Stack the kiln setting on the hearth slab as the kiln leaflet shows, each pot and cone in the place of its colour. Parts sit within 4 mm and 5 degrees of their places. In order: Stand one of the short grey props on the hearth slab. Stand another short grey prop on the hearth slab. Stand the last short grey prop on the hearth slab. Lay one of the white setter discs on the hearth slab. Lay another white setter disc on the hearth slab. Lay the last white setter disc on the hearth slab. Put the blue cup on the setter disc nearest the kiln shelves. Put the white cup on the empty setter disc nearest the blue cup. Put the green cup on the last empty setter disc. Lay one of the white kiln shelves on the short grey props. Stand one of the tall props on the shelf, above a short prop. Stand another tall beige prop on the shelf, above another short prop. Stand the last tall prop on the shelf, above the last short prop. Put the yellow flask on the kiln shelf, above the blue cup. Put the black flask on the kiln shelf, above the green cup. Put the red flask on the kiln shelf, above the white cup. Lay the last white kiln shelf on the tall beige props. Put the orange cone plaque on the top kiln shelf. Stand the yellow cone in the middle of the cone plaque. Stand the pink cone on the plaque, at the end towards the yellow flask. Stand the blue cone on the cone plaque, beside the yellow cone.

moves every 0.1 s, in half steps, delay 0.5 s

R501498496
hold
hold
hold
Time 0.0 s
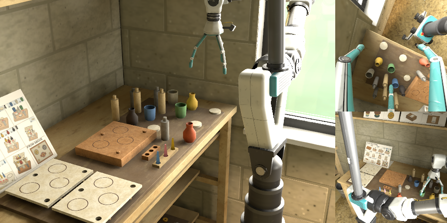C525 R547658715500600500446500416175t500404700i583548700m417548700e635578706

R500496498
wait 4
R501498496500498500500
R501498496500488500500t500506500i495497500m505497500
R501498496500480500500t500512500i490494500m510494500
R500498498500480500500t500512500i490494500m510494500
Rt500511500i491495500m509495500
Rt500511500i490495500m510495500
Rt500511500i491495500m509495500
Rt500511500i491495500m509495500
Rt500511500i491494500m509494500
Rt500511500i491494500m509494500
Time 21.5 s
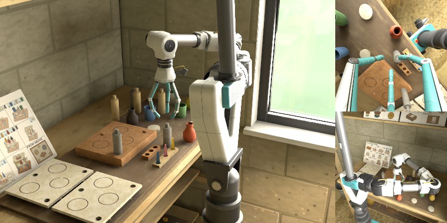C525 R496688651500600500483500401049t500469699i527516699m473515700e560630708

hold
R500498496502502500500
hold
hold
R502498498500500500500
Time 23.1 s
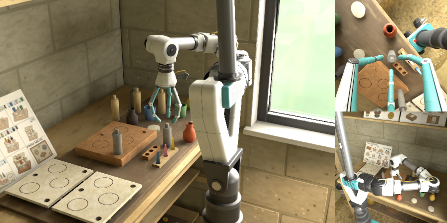C525 R496693646500600500483500401049t500469699i527516699m473515700e558632708

R502506498t500504500i496498500m505497500
Rt500504500i496498500m505497500
Rt500504500i496498500m505497500
Rt500504500i496498500m501500499
Rt500504500i496498500
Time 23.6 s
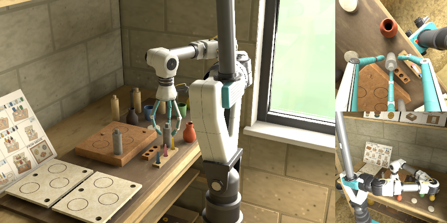C525 R497704646500600500484500401041t500472699i523513699m478513700e559635708

Rt500504500i501500500m499500500
Rt500503499i495496498m508495498
Rt500508497i488492495m515491495
R500488496t500510496i484491494m518490494
R498470498t500508497i487494496m513493496
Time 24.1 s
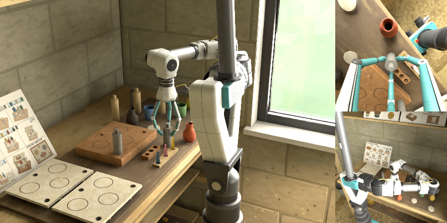C525 R497704646500600500484500401032t500478699i519512700m480512699e559635708

R484448504t500508498
R468428516
R445422529i486494496m513493496
R422428543t500510497i484493495m515492495
R409444551t500511497i483492494m517491494
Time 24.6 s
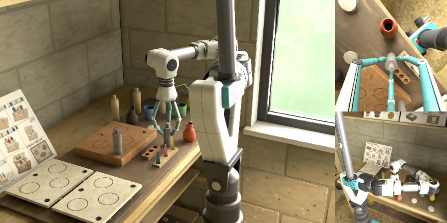C525 R497703646500600500484500401029t500479698i519510699m482510699e559635708

R404460554t500512497i482491494m518490494
R413478548e459492497
R432494536
R456504523
R477506511
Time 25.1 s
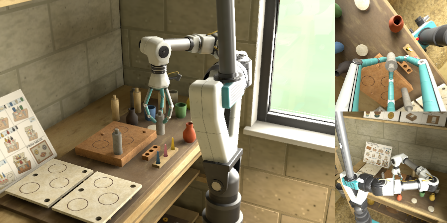C525 R486690652500600500484500401029t500479698i518511699m482510699e553631708

hold
hold
hold
Rm519491494
hold
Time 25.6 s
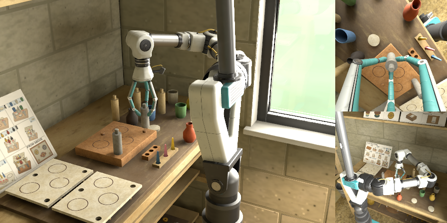C525 R473689660501600500484500401029t500480699i518511699m482510699e546630707

hold
R502508498
R502518500498500502500
R504524500
R502524500
R502522498
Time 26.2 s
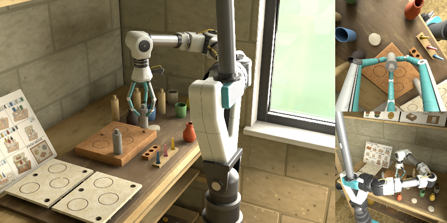C525 R472689660500600500484500401029t500480699i518511699m482510699e546630707

R500518496
R502512496
hold
hold
hold
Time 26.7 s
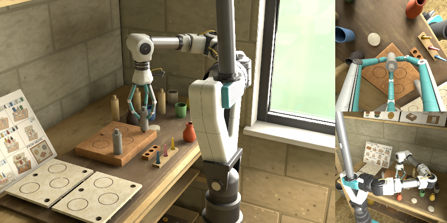C525 R473693660499600499484499401029t500480699i518511699m482510699e547632708

R500498498
hold
Rt500505498i491496497m510496497
Rt500499500i499500500m500500501
Ri501500500m499500500
